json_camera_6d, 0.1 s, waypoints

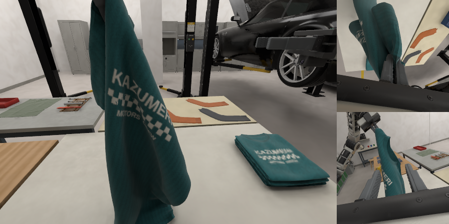R 210 -146 318, -99 -6 13, 15 -44 89, 50. L -117 -191 292, 20 63 75, -14 -74 66, 3. Base. Head -3 26. Camera 1386, 0 -90 -44
{"right": {"position": [0.210, -0.146, 0.318], "rotation": [-0.005, -0.896, -0.444, 0.146, -0.439, 0.886], "gripper": 0.050}, "left": {"position": [-0.117, -0.191, 0.292], "rotation": [-0.969, 0.241, 0.060, -0.144, -0.741, 0.655], "gripper": 0.003}, "base": [0.000, 0.000, 0.000], "head": [-0.053, 0.453]}

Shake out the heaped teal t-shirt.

{"right": {"position": [0.232, -0.139, 0.322], "rotation": [-0.004, -0.897, -0.443, 0.147, -0.438, 0.887], "gripper": 0.050}, "left": {"position": [-0.103, -0.195, 0.290], "rotation": [-0.967, 0.247, 0.064, -0.145, -0.737, 0.660], "gripper": 0.000}, "base": [0.000, 0.000, 0.000], "head": [-0.051, 0.451]}
